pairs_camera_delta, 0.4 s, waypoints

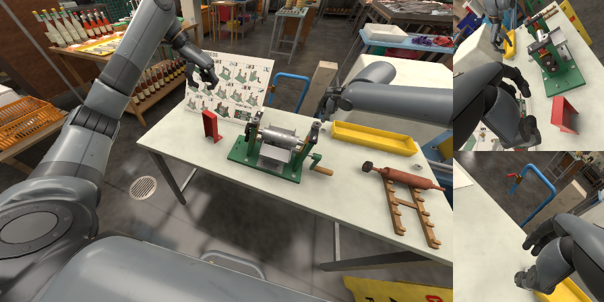R 396 -148 624, 0 64 77, 18 -75 63, 37, tips 16 20 123, 26 74 124, 6 74 124, -13 41 66. L -83 -226 544, 0 64 76, -99 -10 9, 17, tips 17 -23 108, 26 -70 109, 6 -44 75, -13 -40 67. Base. Head 14 50. Camera 1311, 0 -64 -77

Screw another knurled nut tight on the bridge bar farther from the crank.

R: position x=+76 y=+4 z=+53 rotation rx=+0.0 ry=-0.7 rz=-0.8 grip=+1 thumb thumb_x=+0 thumb_y=+0 thumb_z=+0 index index_x=+0 index_y=+0 index_z=+0 middle middle_x=+0 middle_y=+0 middle_z=+0 ring ring_x=+0 ring_y=+0 ring_z=+0 | L: position x=+0 y=+0 z=+0 grip=-1 thumb thumb_x=+0 thumb_y=+0 thumb_z=+0 index index_x=+1 index_y=+0 index_z=+0 middle middle_x=+0 middle_y=+1 middle_z=+0 ring ring_x=+0 ring_y=+0 ring_z=+0 | base forward=+0 left=+0 turn_left=+0.0
